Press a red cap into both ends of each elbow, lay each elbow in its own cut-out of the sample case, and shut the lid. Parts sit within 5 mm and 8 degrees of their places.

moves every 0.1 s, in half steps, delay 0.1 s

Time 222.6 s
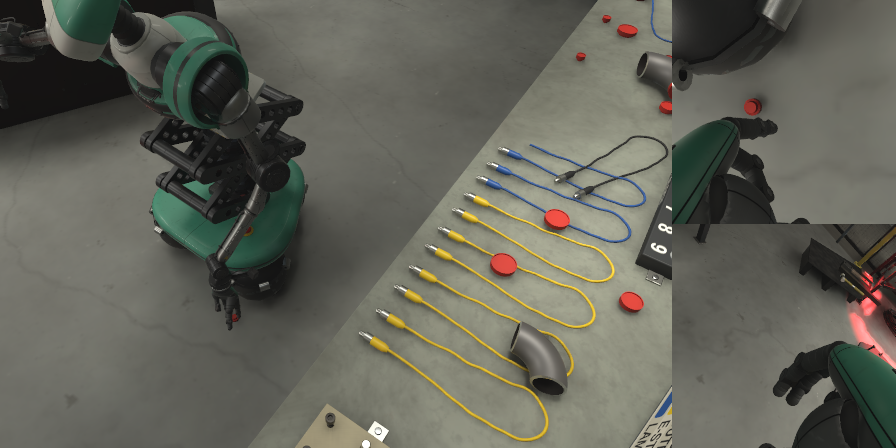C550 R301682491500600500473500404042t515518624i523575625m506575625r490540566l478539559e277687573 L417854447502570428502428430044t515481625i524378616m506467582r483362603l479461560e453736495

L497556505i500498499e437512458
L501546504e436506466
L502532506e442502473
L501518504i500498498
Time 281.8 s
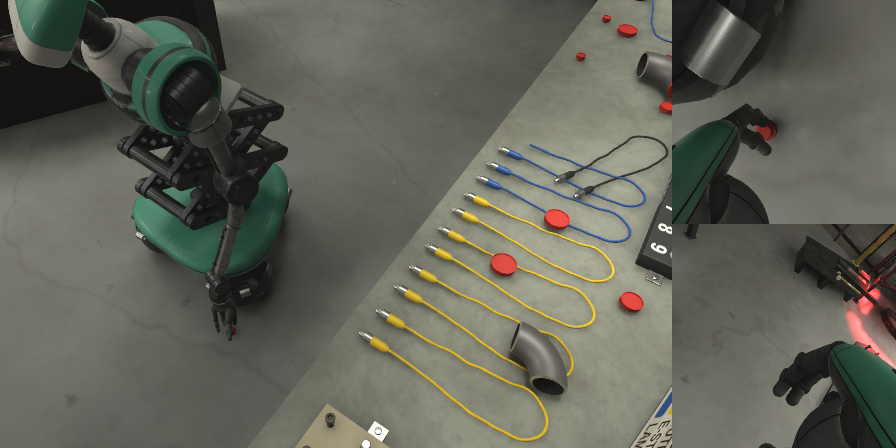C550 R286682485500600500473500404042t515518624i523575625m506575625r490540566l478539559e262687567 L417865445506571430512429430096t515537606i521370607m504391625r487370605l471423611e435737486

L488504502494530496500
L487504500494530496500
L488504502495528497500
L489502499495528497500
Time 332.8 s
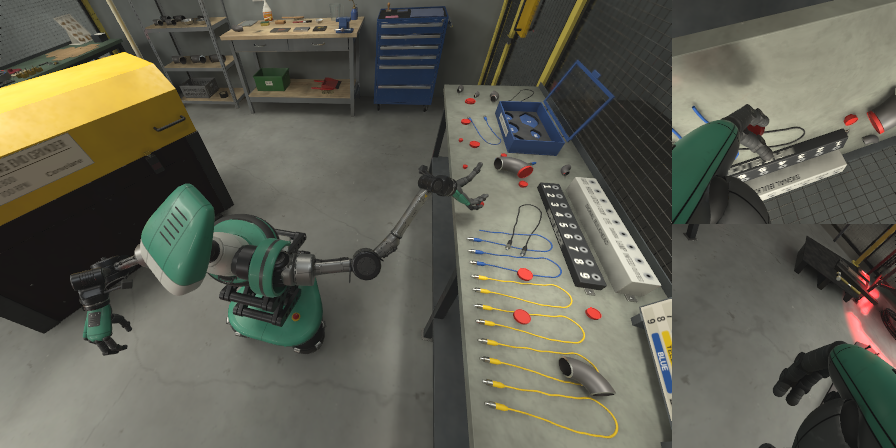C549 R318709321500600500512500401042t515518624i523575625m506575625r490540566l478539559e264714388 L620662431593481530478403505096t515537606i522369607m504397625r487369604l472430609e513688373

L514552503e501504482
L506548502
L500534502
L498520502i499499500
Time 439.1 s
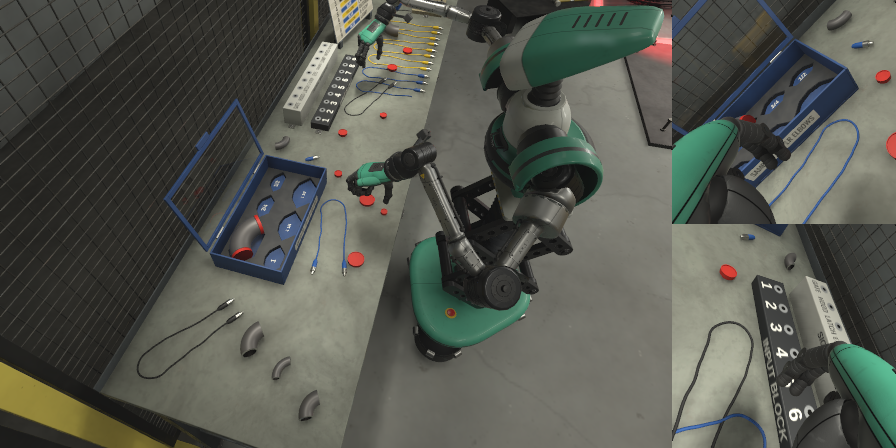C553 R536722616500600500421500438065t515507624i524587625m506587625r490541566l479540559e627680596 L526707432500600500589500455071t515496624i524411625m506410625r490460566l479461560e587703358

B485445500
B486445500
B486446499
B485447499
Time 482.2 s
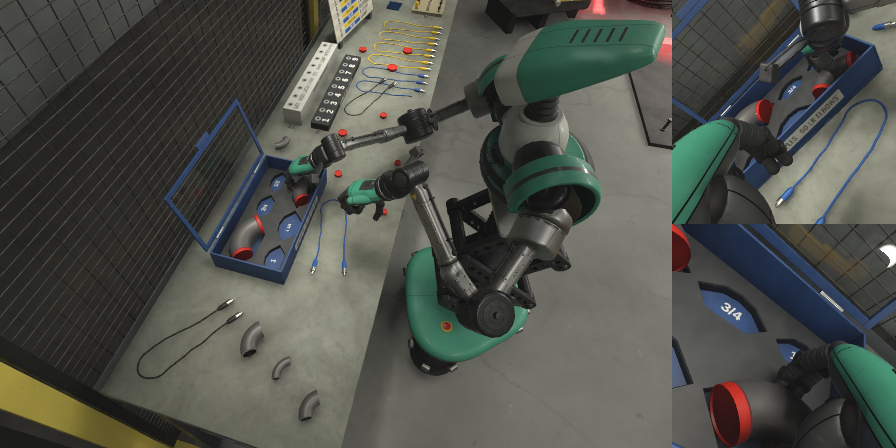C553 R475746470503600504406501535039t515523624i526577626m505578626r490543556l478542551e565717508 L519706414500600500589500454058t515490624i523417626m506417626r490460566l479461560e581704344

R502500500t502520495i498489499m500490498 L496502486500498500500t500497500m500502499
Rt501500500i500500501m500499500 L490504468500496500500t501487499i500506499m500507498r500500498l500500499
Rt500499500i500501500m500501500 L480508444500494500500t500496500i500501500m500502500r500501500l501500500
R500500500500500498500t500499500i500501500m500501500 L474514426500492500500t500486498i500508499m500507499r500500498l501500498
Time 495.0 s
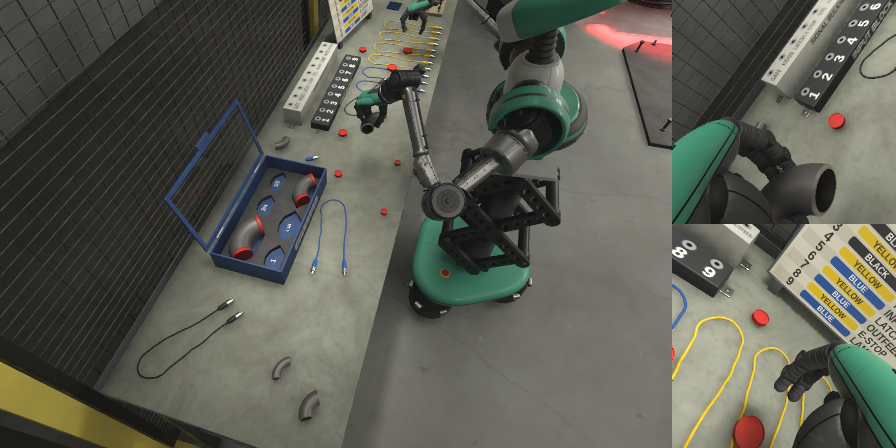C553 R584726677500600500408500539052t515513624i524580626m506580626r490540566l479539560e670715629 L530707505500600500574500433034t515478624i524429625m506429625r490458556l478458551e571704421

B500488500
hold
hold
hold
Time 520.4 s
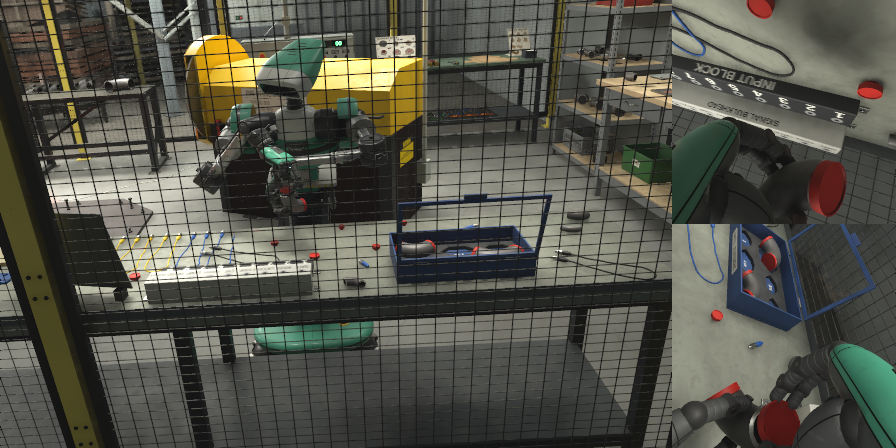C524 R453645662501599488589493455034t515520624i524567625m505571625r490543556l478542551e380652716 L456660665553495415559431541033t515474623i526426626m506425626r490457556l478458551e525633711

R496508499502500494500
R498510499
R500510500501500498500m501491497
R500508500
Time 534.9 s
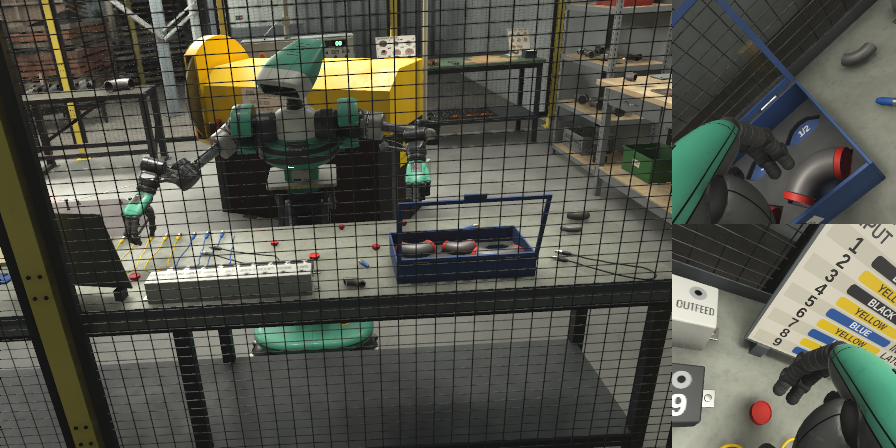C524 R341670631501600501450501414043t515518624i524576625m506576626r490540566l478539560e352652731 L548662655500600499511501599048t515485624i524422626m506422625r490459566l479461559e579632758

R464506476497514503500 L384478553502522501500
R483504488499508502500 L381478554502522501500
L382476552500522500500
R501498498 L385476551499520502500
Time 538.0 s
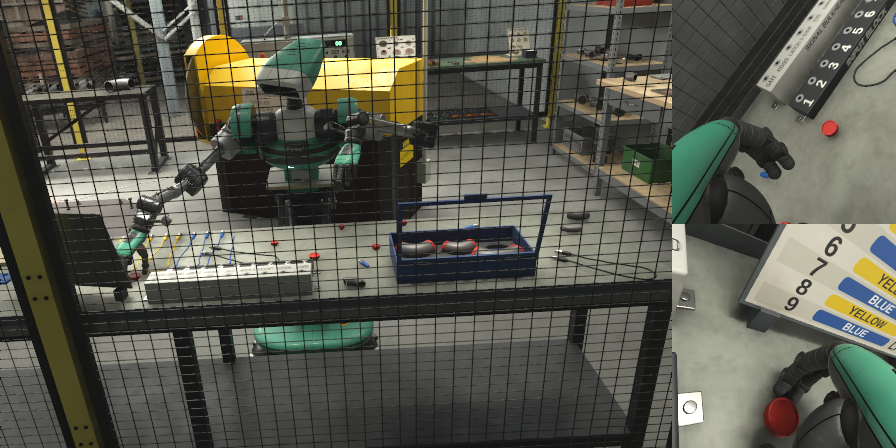C524 R333697626500600500439500421043t515518624i524576625m506577625r490540566l478539560e358657729 L498653679500600500541500591048t515485624i524422626m506422625r490459566l478461560e574631748

R500490500
hold
hold
hold
R500498500t500502500i500498500m500497499 L516502503i500501500
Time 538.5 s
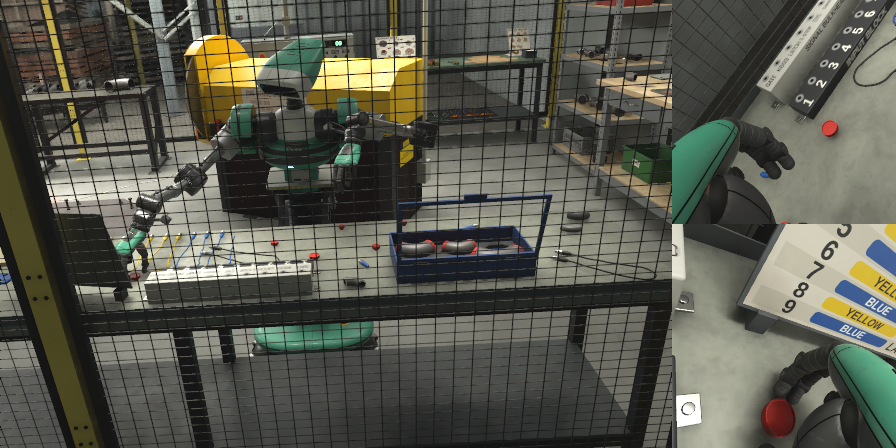C524 R333696626500600500439500421043t515518624i524576625m506576626r490540566l478539560e358657729 L498653679500600500541500591048t515485624i524422626m506422625r490459566l478461560e574631748

Rt500504500i500496500m500494499 L534506507t500493499i499504499m500503499r500500499l500500499
Rt500504500i500496500m500495500 L557510512500496500500t500498500i500502500m500501500r500501500l501500500
Rt500504500i500496500m500496500 L575512516500494500500t500491499i500504499m500504499r500500499l501499499
Rt500503500i500496500m500496500 L584514519t500502501i500499501m500500501r500500501l500500501
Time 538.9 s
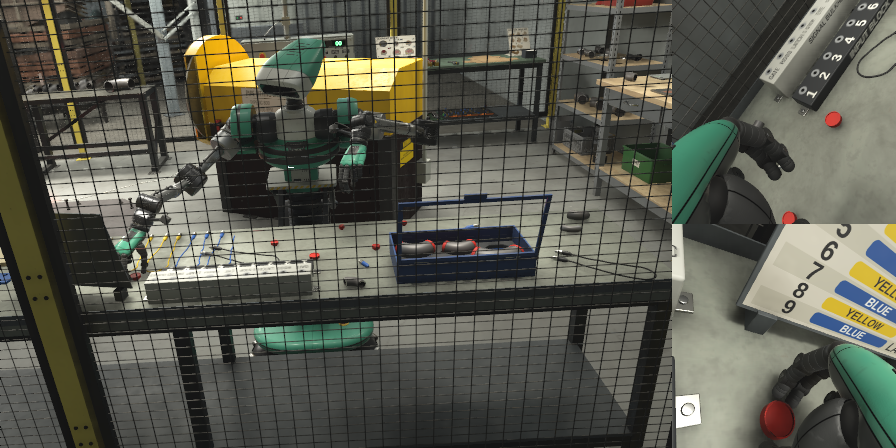C524 R333696625500600501439500421036t515521624i524572625m506571625r490540566l478539560e358657729 L505654680500600500540500592042t515481624i523424625m506424625r490460565l479461559e577630754

Rt500503500i500496500m500495500 L586516520500496500500i500499500
Rt500503500i500496500m500496500 L589516518500494500500m500498501
Rt500499500i500496500m500501500 L589516518500494500500t500502500
Ri500496500m500501500 L589516518500494500500
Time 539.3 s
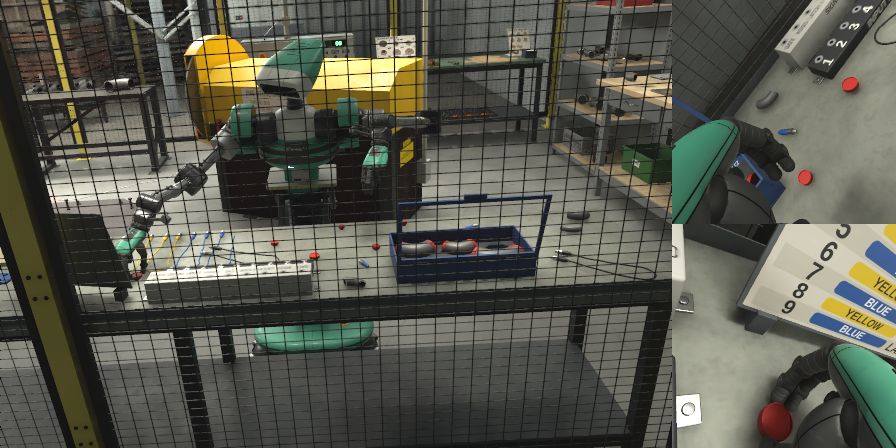C524 R333696625500600500439500421029t515524624i524568625m506568625r490540566l478539560e358657729 L523658683500600500536500593043t515482625i524424625m506424625r490460566l478461560e582625773

R500498500t500501500i500501500m500499500 L589516518500494500500
R500488500t500508499i500499500m500496499r500500499l501500499 L589516518500494500500
R500474500t501511498i499498499m500495498r500500497l501500497 L589516518501494498500e494482551
R500454500t500508499m500496499 L588516520501494498500
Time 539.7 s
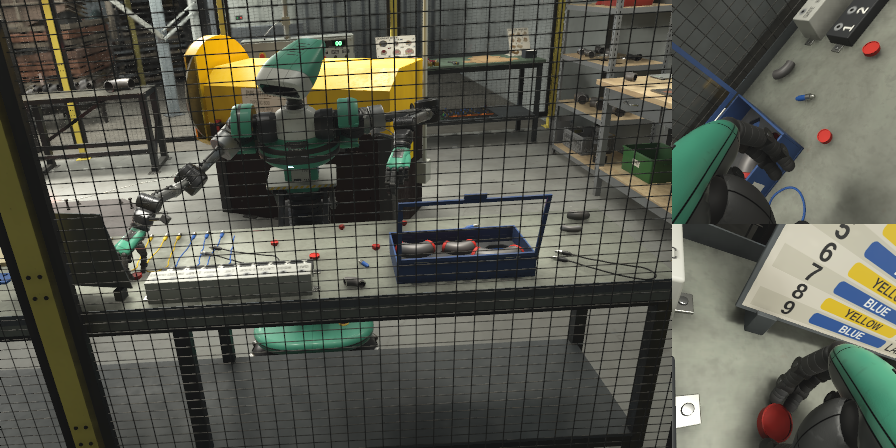C524 R333695625500600500439500421029t515523624i524567625m506568625r490540566l479539560e358656729 L542661687499600500532500595044t515483625i524424625m506423626r490460566l478461560e582617788

R505438504500498500500t500508499i499496499m500495499r500500497l501500497 L588516520500494500500
R519430513500492500500t500509498i500495499r500500497l500500497 L589518518500494500500
R536432524500486500500m500495498r500500497 L589516518500494500500
R558444542500476500500t501512498i499494499m500493498r500500497l500500498e466508533 L588516520
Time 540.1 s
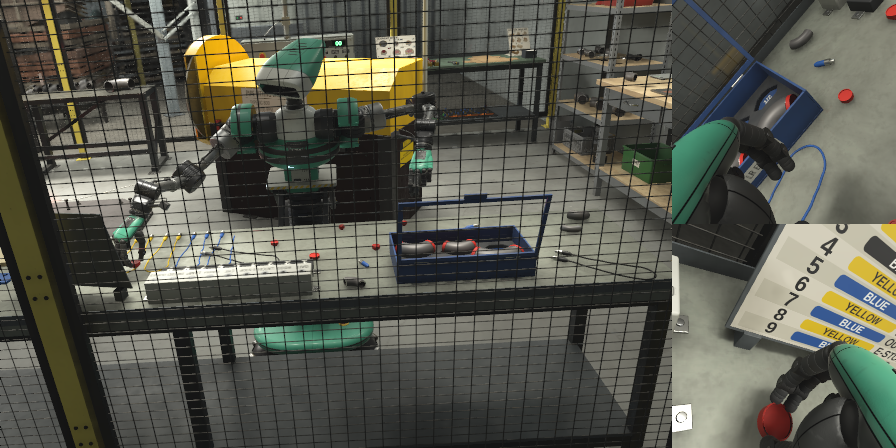C524 R336681627500600500442500418027t515525624i524566625m506567626r490540562l479539555e355654731 L564665691500600500527500596044t515483625i524424625m506423626r490460566l478461560e581614798

R579454555501468498500t501513497r500500497l500501498 L588516520500496500500
R591464561501464498500t501515496i499493498m499492497l500501498 L584516519500494500500
R597466563501462498500r500501498l500501498 L580514518501494498500
R598468566503460499500 L563512512501496498500
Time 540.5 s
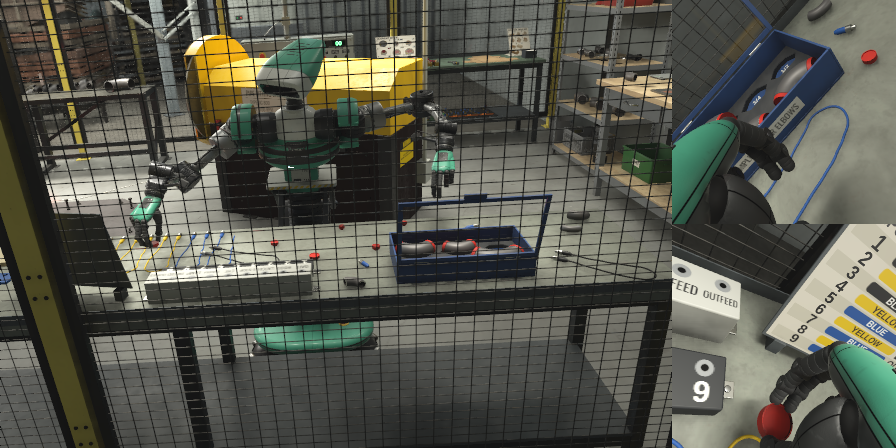C524 R353672638499600499463499407026t515525624i524566625m506567625r490540559l479540553e348658740 L582669695499600500524500597044t515483625i524424625m506423626r490460566l478461560e580614801

R597468565503460499500r500501498l500501499 L542508507
R597468565503462499500 L520504504500498500500
R597470565503462499500 L506500502
R597470565503460499500r499502499l500501499
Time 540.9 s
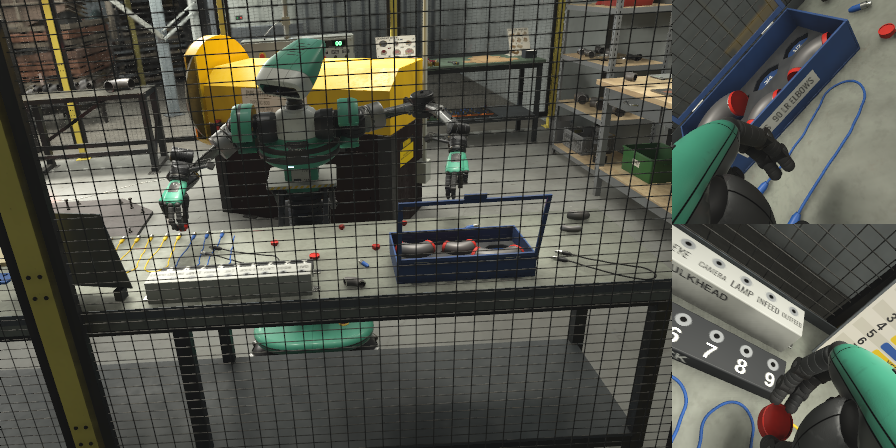C524 R374665652499600499490499400026t515525624i524566625m506566625r491541557l478541551e346659744 L590670696500600500522500598044t515483625i524424625m506423626r490460566l478461560e580614801

R597468563501460496500
R599468564501460496500
R598468566503462499500
R597468563503462499500
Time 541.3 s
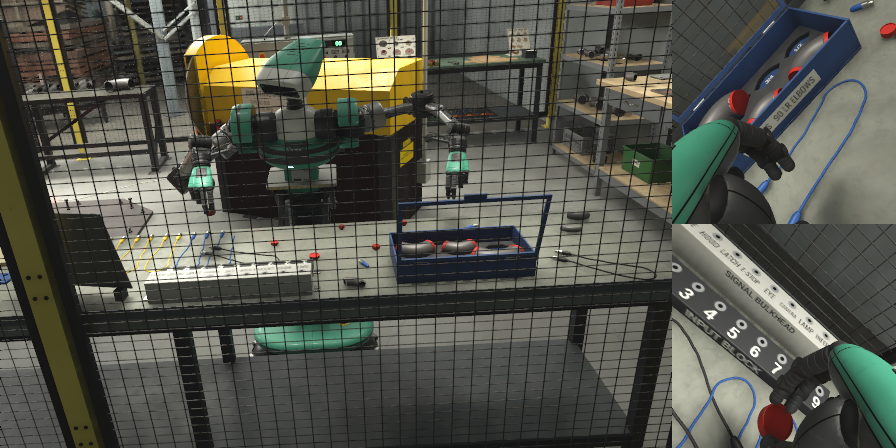C524 R395659665500600499519499402026t515525624i524566625m506566625r490543556l478542551e348660743 L590670696500600500522500598044t515483625i524424625m506423626r490460566l478461560e580614801

R592470559501464498500
R571476546501470498500
R548484533503480499500
R524492516503490499500
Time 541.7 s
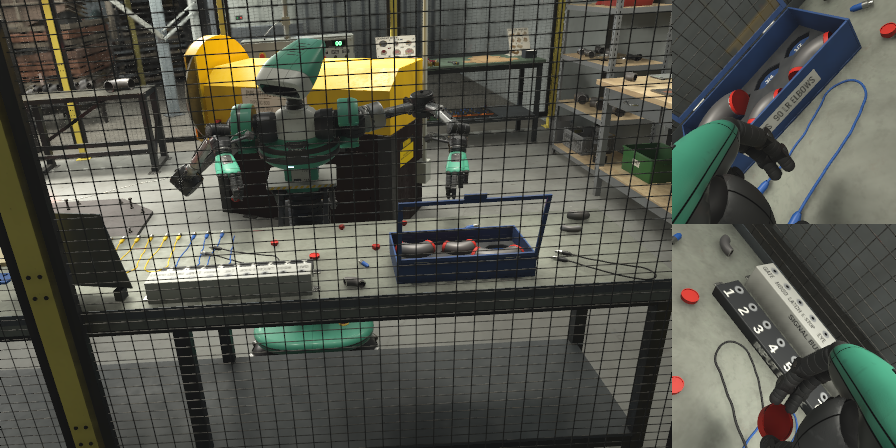C524 R410654675500600499539499408026t515525624i524566625m506566625r490543556l478542551e351661739 L590670696500600500522500598044t515483625i524424625m506423626r490460566l478461560e580614801

hold
hold
hold
B500501500
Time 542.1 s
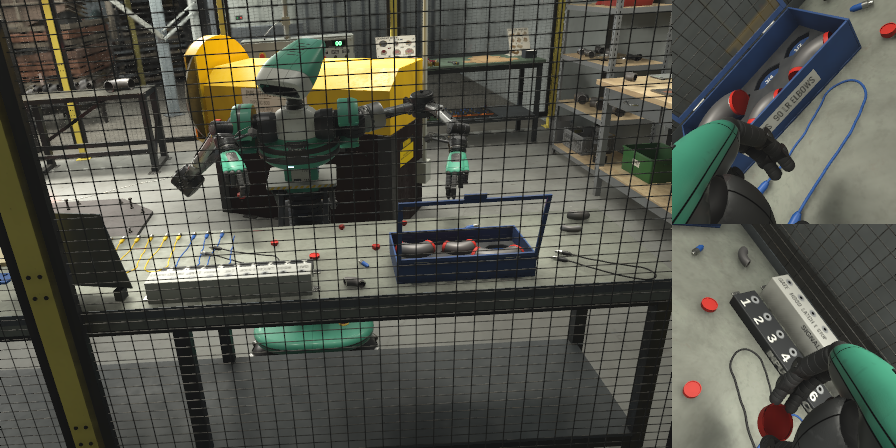C524 R413653677500600500543500410026t515525624i524566625m506566625r490543556l478542551e352660737 L590670696500600500522500598044t515483625i524424625m506423626r490460566l478461560e580614801

B500506500
B500512500
B500519500
B501526500
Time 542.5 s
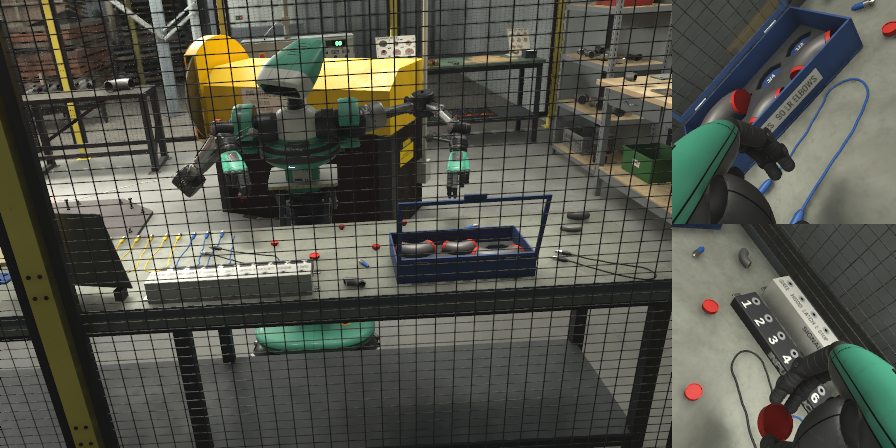C524 R415653677501600500543500410026t515525624i524566625m506566625r490543556l478542551e355661737 L592670696500600500522500598044t515483625i524424625m506423626r490460566l478461560e582614801

B501532500
R504498499 B501537501
B501543501
B501547500
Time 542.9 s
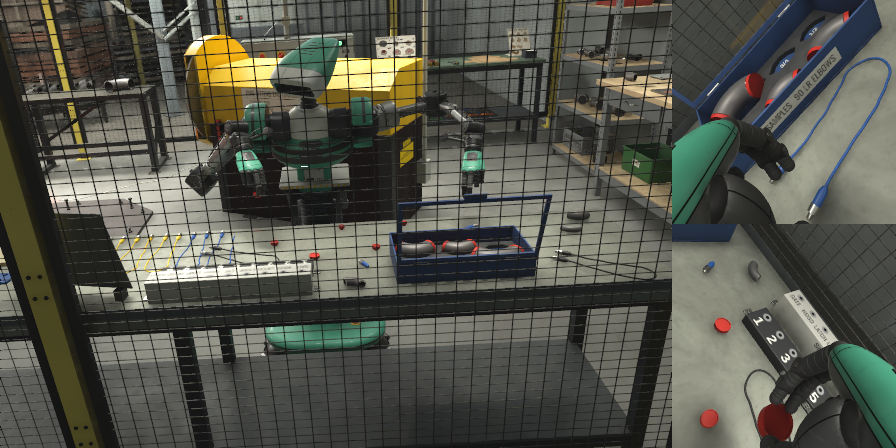C524 R429653677500600500543500410026t515525624i524566625m506566625r490543556l478542551e368660737 L606670696500600500522500598044t515483625i524424625m506423626r490460566l478461560e595614801

B501551500
B501555500
B501557500
B501558501
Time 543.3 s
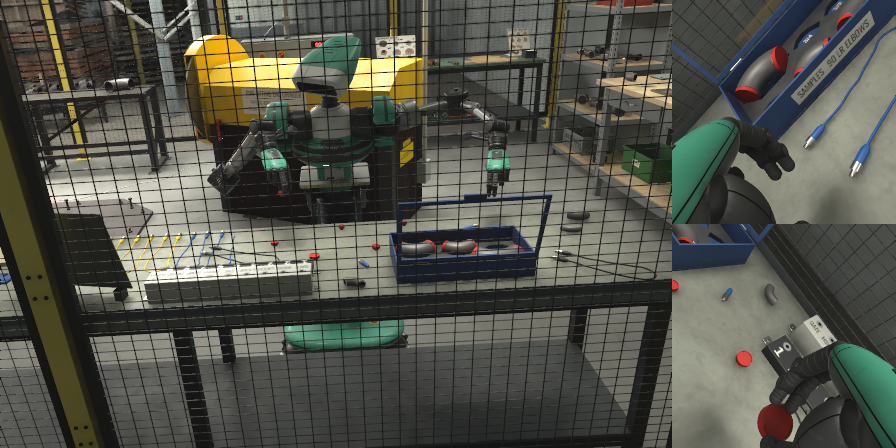C524 R454653677500600500543500410026t515525624i524566625m506566625r490543556l478542551e396660737 L630670696500600500522500598044t515483625i524424625m506423626r490460566l478461560e623614801

B501560501
B501560500
B501559500
B501558501
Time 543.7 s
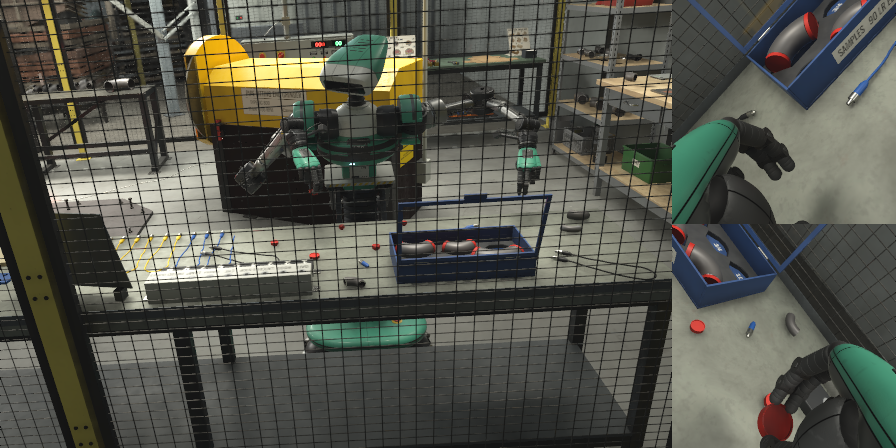C524 R477653677500600500544500410026t515525624i524566625m506566625r490543556l478542551e415660736 L653670696500600500522500598044t515483625i524424625m506423626r490460566l478461560e643614801

B501556501
B501553500
B501549500
B501545500
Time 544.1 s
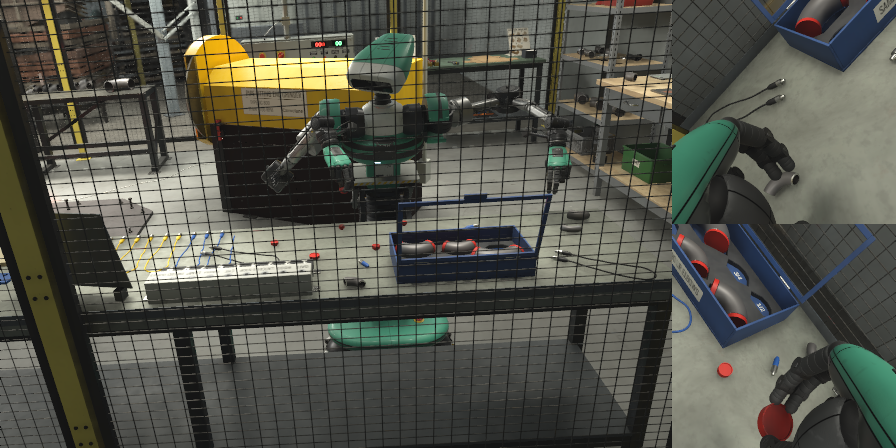C524 R501652677500600500544500410026t515525624i524566625m506566625r490543556l478542551e440660736 L677670696500600500521500598044t515483625i524424625m506423626r490460566l478461560e667614801

B501540501
B501535500
B501529500
B500522500
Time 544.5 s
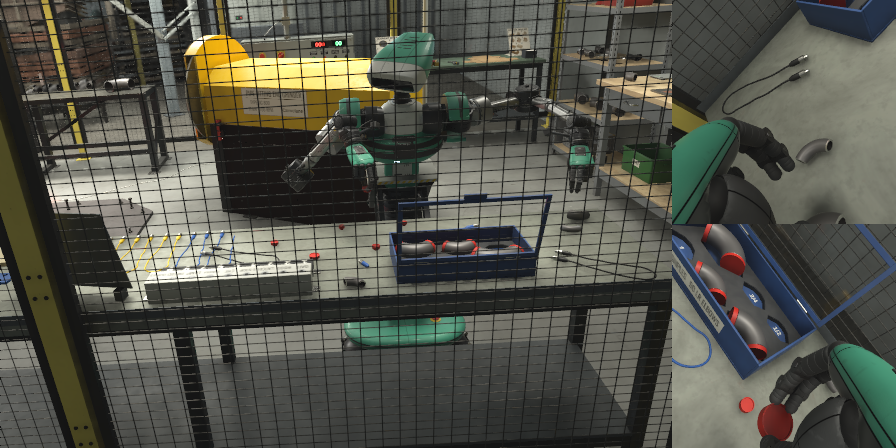C524 R519652676500600500544500410026t515525624i524566625m506566625r490543556l478542551e457660736 L695670696500600500521500598044t515483625i524424625m506423626r490460566l478461560e684614801

B500516501
B500509500
hold
hold
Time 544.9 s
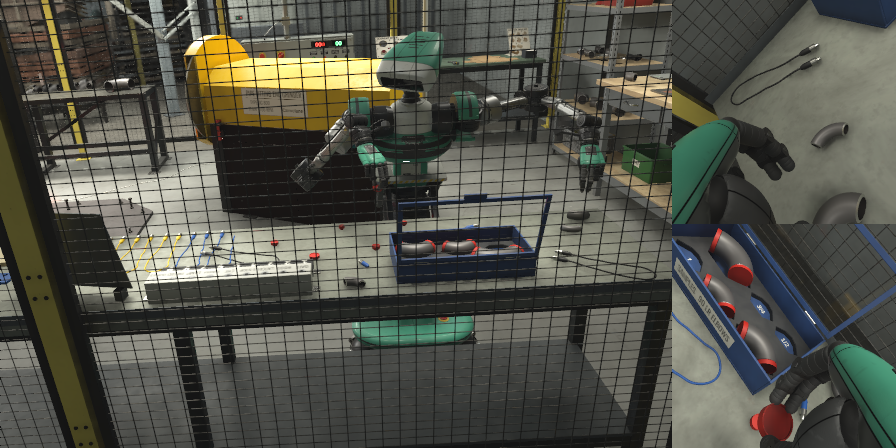C524 R526652677500600500544500410026t515525624i524566625m506566625r490543556l478542551e465660736 L703670697500600500521500598044t515483625i524424625m506423626r490460566l478461560e691614801

L496510501
L497528503
L496550505
L494562504
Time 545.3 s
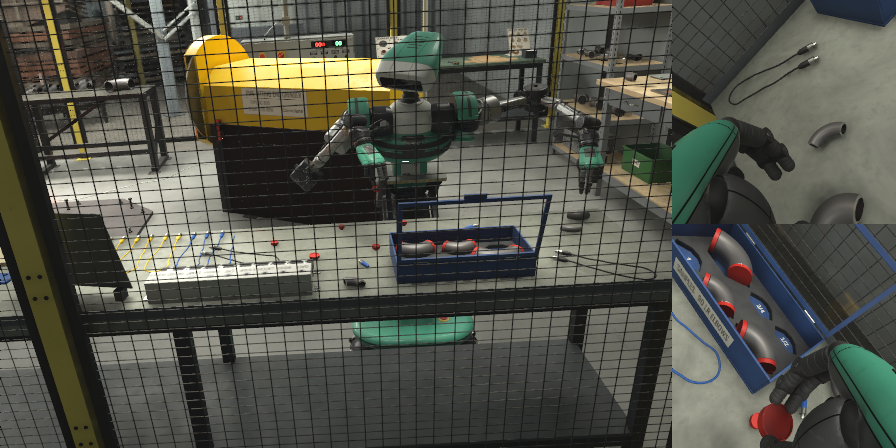C524 R526653676500600500544500410026t515525624i524566625m506566625r490543556l478542551e464660736 L702673697500600500521500598044t515483625i524424625m506423626r490460566l478461560e691614801

L492562504
L493556502501500498500
L496548501
L499542502
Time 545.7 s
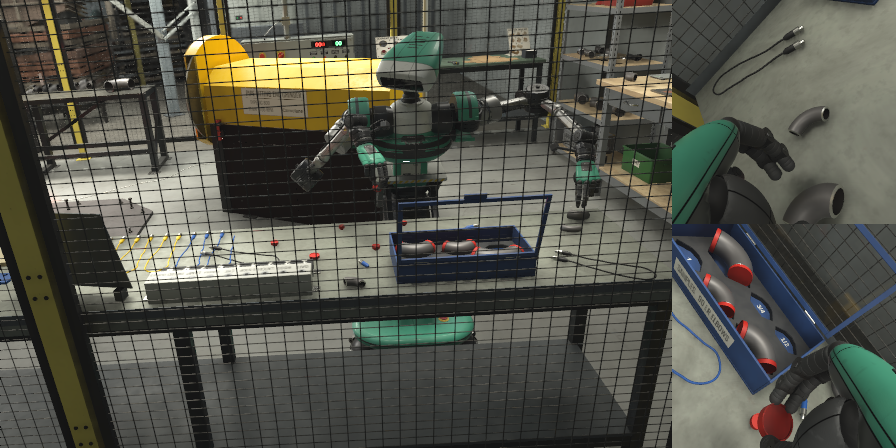C524 R526653676500600500544500410026t515525624i524566625m506566625r490543556l478542551e464660736 L700686697500600500521500598044t515483625i524424625m506423626r490460566l478461560e692615799

L499536502
L500532500
L500524500
L500516500
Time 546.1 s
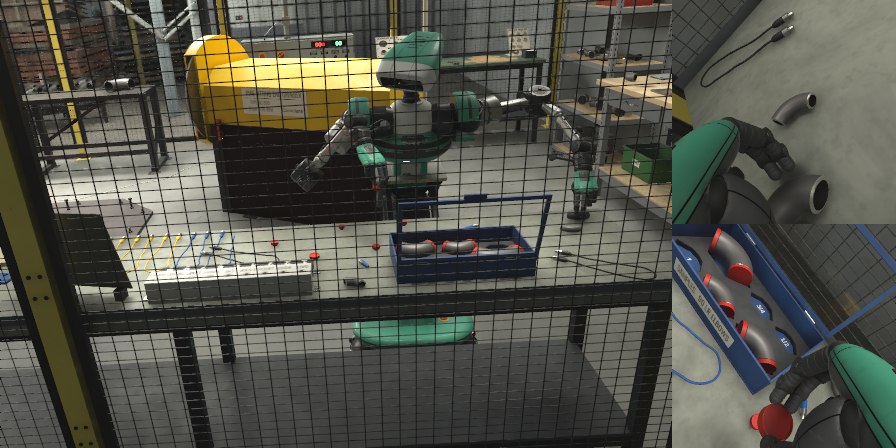C524 R526652676500600500544500410026t515525624i524566625m506566625r490543556l478542551e464660736 L700694698500600500521500598044t515483625i524424625m506423626r490460566l478461560e693616797

L500508500
hold
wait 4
L502498501
hold
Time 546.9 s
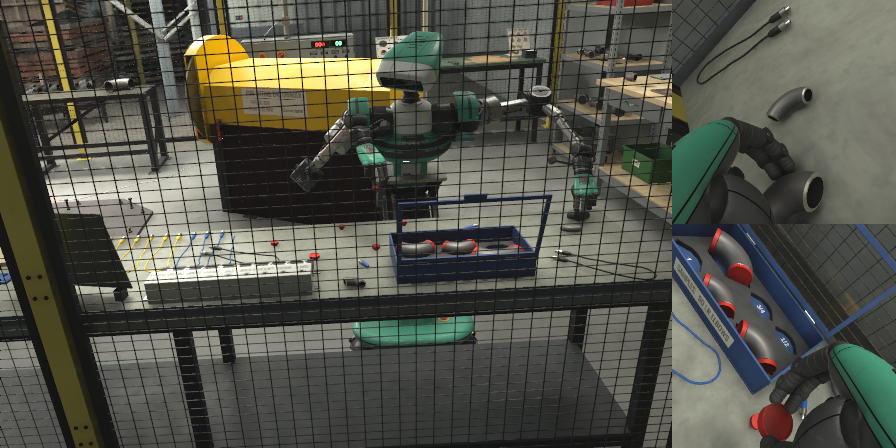C524 R526653676500600500544500410026t515525624i524566625m506566625r490543556l478542551e464660736 L700696698500600500521500598044t515483625i524424625m506423626r490460566l478461560e693617797

hold
hold
Lt500494500i500504500m500505500
L500498500
Li500504500m500506500
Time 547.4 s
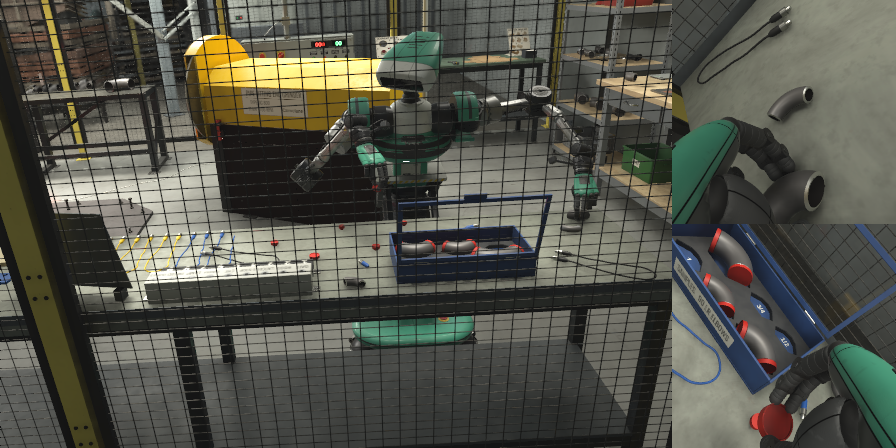C524 R526653676500600500544500410026t515525624i524566625m506566625r490543556l478542551e464660736 L701696698500600500521500598039t515480625i524426625m506426626r490460566l478461560e693617797

Lt500495500i500504500m500506500
Lt500495500i500504500m500506500
Li500504501m500500499
Lt500500499i500504500m500499499
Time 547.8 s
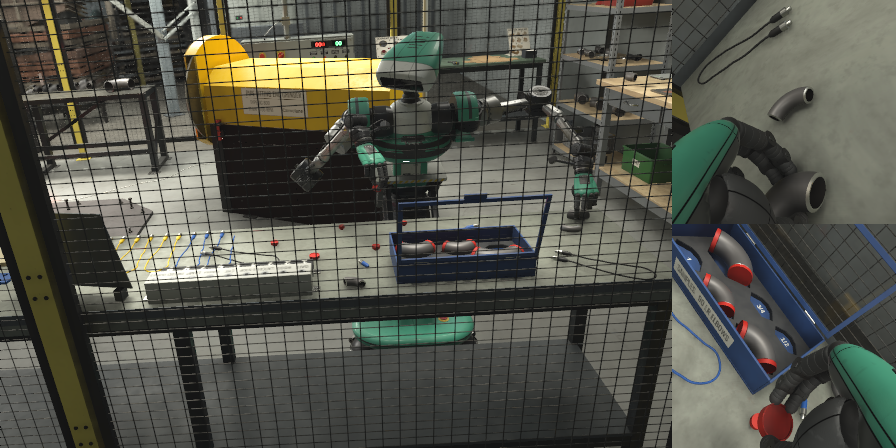C524 R526653676500600500544500410026t515525624i524566625m506566625r490543556l478542551e464660736 L701696697500600500521500598030t515476625i524431625m506431626r490460566l478461560e693617797

Li500505500
Lt501485496i499507498m500509498r500500498l501499499
Lt502472492i498511497m499514496r500500497l501500497
Lt502479495i499507498m499509498l501500497
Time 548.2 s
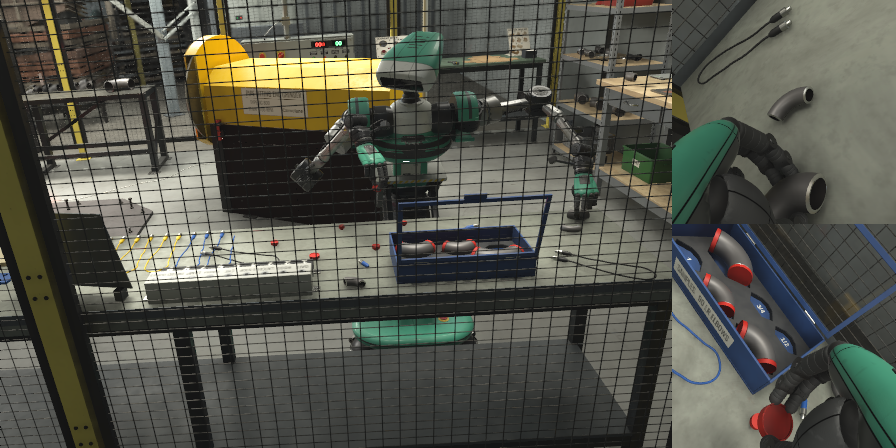C524 R526653676500600500544500410026t515525624i524566625m506566625r490543556l478542551e464660736 L701696698500600500521500598027t515474624i524433626m506432625r490460565l479461559e693617797

Lt502478494i499510497m500510497r500500497l501500497
Lt502475492i499512496m500512496r500500497l501500497
Rt500515496m501493498 Lt502473491i498513496m500513495r500500497
Lr500500497l500500498
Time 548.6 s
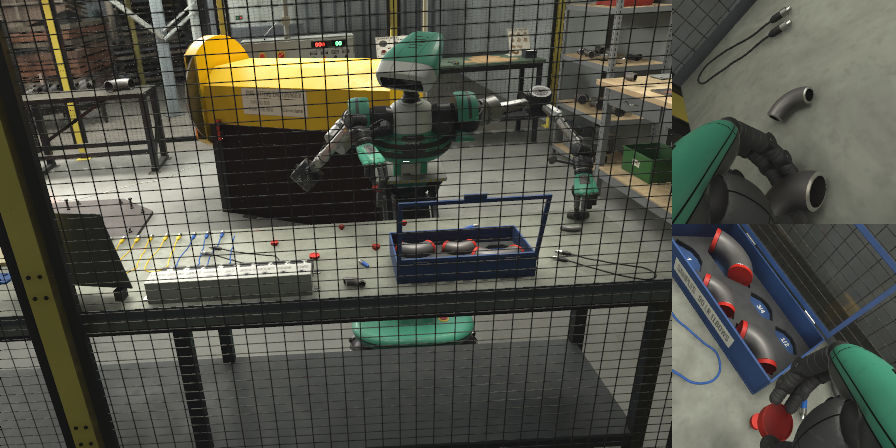C524 R526653676500600500544500410026t515525624i524566625m506566625r490543556l478542551e464660736 L701696698500600500521500598026t515474624i524433625m506432625r490460561l479461555e693617797

Lr500500497l500500498
Ll500499498
R505496497499500497500 L500492500
R515492494497502495500 L500482500r500499498l500499499
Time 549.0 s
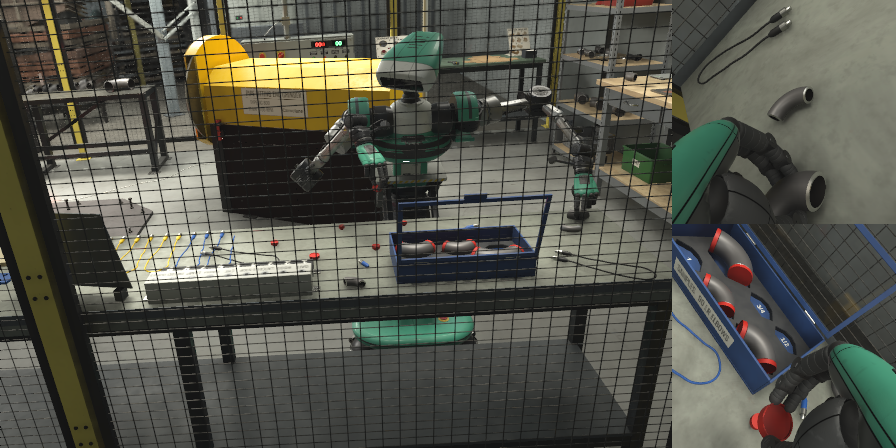C524 R526652676500600500544500410026t514525624i524566625m507567626r490543556l478542551e464660736 L701696698500600500521500598026t515474624i523433625m506432625r490460558l479460553e693616797

R528484486497504489500 L500462500
R543478478495506482500 L497440501
R554472476493506477500t502515496i498493498 L485430495501498503500t503471490i498514496m499514495r499499499l500499499
R559470475491508476500 L461432490506496508500t503468488i498516495m499516494
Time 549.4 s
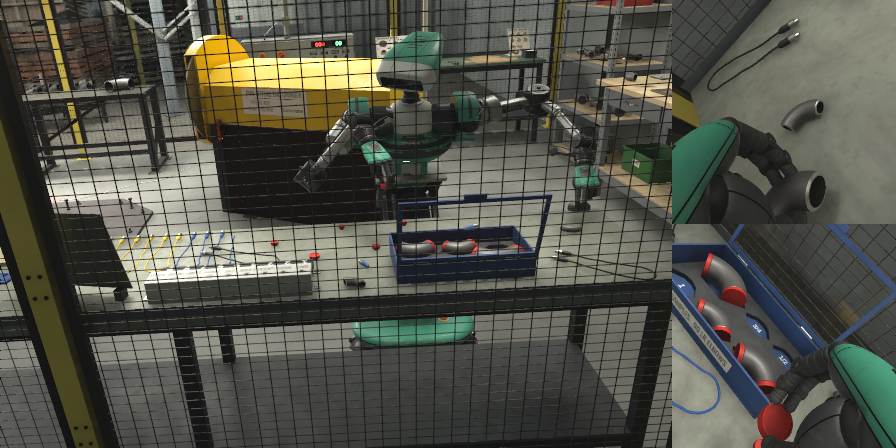C524 R535648672513599496540492409026t514525624i524566625m507567626r490543556l478542551e470662731 L699685697500600501521500598026t515473624i523433625m506432625r490459557l479459552e692614799

R557476472491508476500 L435444481512494514500t504465485i498517494m499517492r500499499l500499499
R555484474493508477500 L408464472517490518500t504463484i498518493m500518492r500498499
R550496476494506481500 L391478467518490521500
R544508481494504485500 L387484467520490521500i498519494
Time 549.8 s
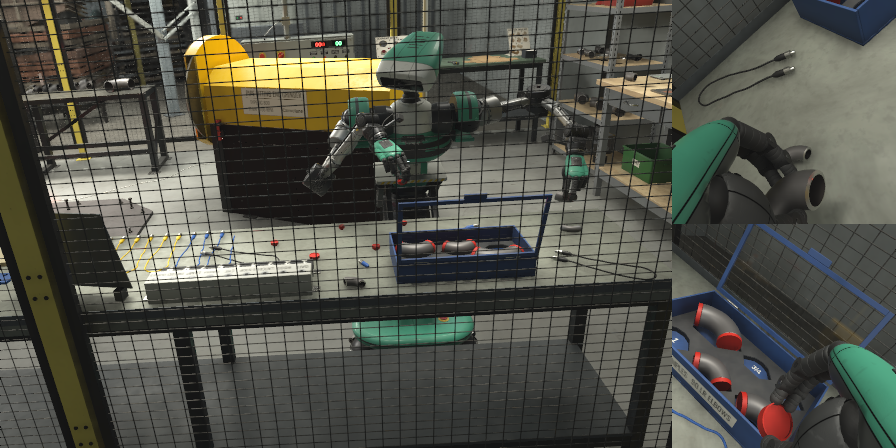C524 R548644666528596490533481407026t515525624i523566625m507567626r490543556l478542551e477664728 L681676692487599511515491598025t515473624i523433625m506432625r490457556l478458551e693615794

R532516487495502490500 L385484467520488523500
R519518494497502495500 L383484466520488523500
R509512497 L383486466520488523500
L385488467520488523500
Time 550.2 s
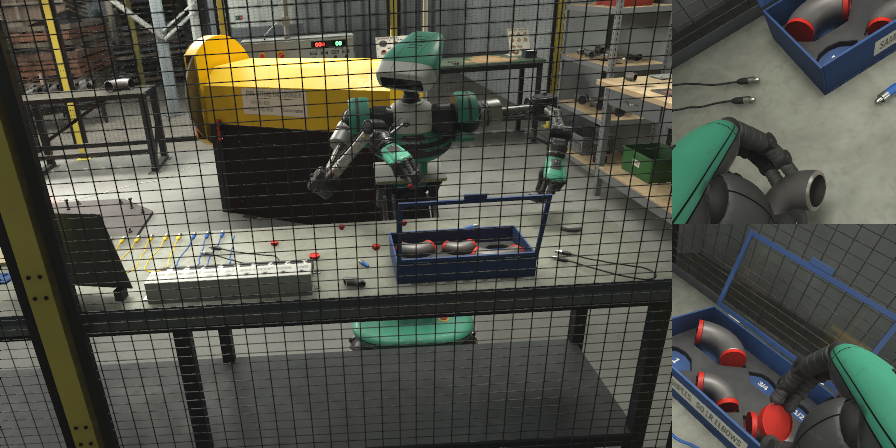C524 R553648664532594488531478407026t515525624i523566625m507567626r490543556l478542551e480667728 L655673686470592524509478597025t515473624i524433625m506432625r490457556l478458551e695622780

L385488467520488523500
L383486466520490523500e487538418
L384486469520490523500
L384486469520488523500
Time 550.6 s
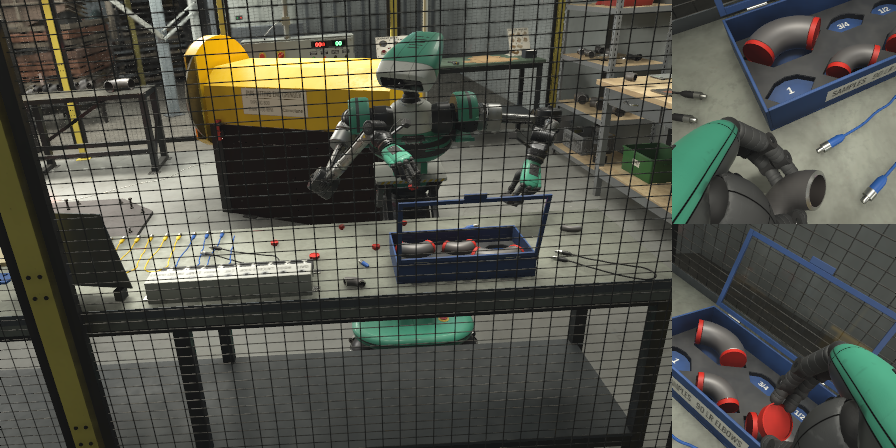C524 R553648663532594488531478407026t515525624i523566625m507567626r490543556l478542551e480667728 L630670680453581535507464593025t515473624i524433625m506432625r490457556l478458551e692631762

L384488469520488523500
R499500502501500498500 L384488469520488523500
Rt503515496m499492497 L384488469520488523500
L383488470518488521500
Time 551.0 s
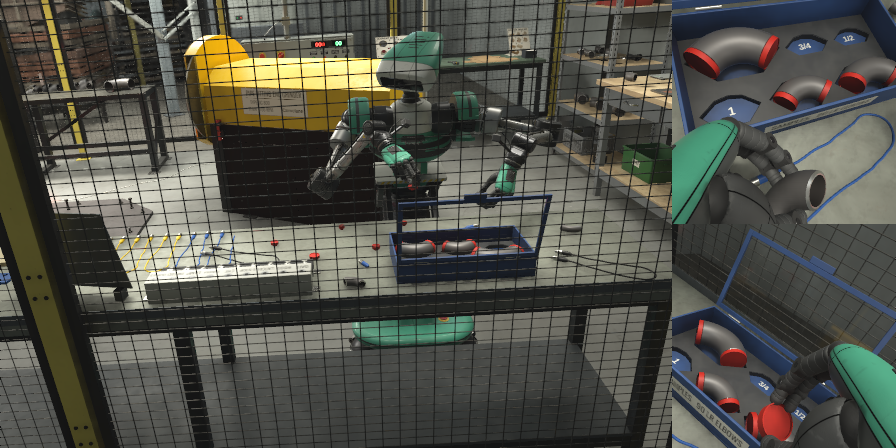C524 R553648664532594488530478407026t515525624i523566625m507567626r490543556l478542551e480667729 L604668673437566542506451587025t515473624i524433625m506432625r490457556l478458551e683638745

R500498500 L383488470518488521500e447518430
L383488470520488523500e444516433
L383490470520488523500e440518438
L388490470518488523500
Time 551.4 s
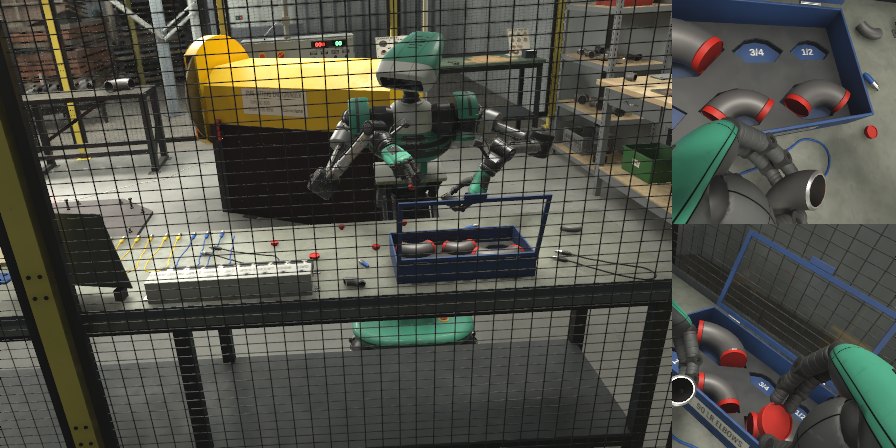C524 R553648664532594488530478407026t517525624i523566625m506566625r490543556l478542551e480667729 L582665668426550544508440580025t515473624i524433625m506432625r490457556l478458551e674641734

Rt500515496i500493498 L403490475515490520500
L430494483512492514500
L461496491
L487498496501498503500
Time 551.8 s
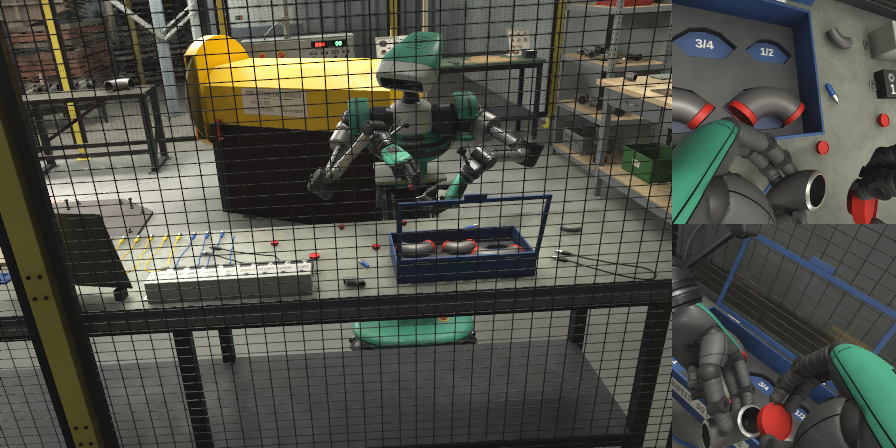C524 R553648663532594488530478407026t516525624i524566625m506566625r490543556l478542551e480667728 L562663663418536545511433573025t515473624i524433625m506432625r490457556l478458551e661645723

L498498499499498502500
hold
hold
R503506497499500502500
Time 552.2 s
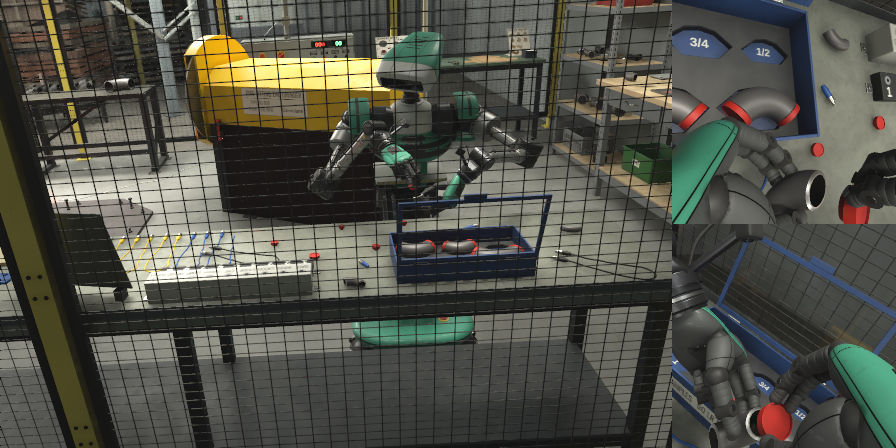C524 R553648664532594488530478407026t516525624i524566625m506566625r490543556l478542551e480667728 L562663663417535544510433574025t515473624i524433625m506432625r490457556l478458551e661645723

R506512494
R511518493497500501500
R511520493
R508518494
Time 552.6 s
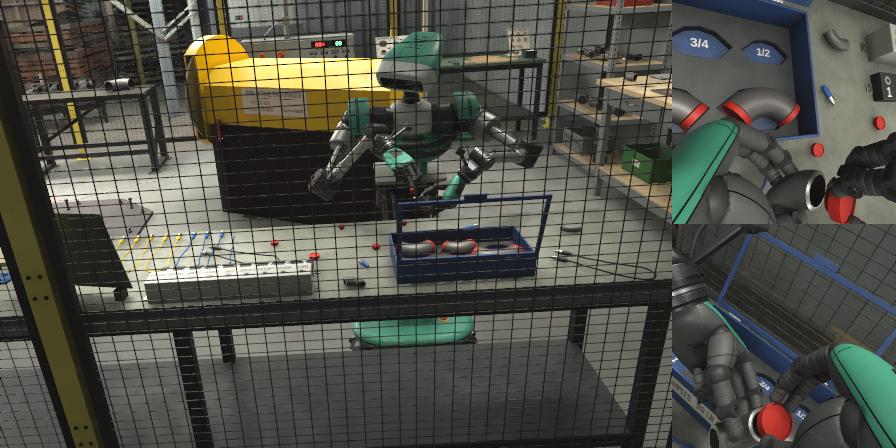C524 R554651662531594487531477408026t516525624i524566625m506566625r490543556l478542551e480668729 L562663663417535544510433574025t515473624i524433625m506432625r490457556l478458551e661645723

R505514497
R503510499
R502506501
hold
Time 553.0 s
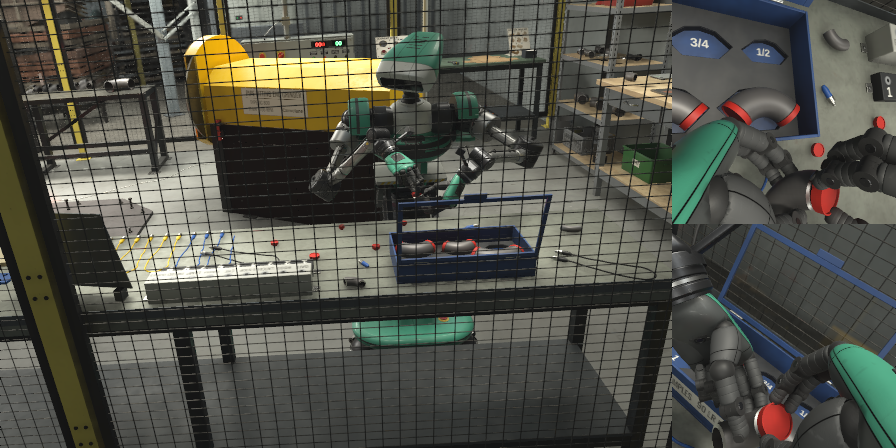C524 R555654661531594487531477408026t516525624i524566625m506566625r490543556l478542551e481669730 L562663663417535544510433574025t515473624i524433625m506432625r490457556l478458551e661645723

Lt503464485i497519493m499519492
hold
hold
Rt501523493i498489497m500488496l501499501
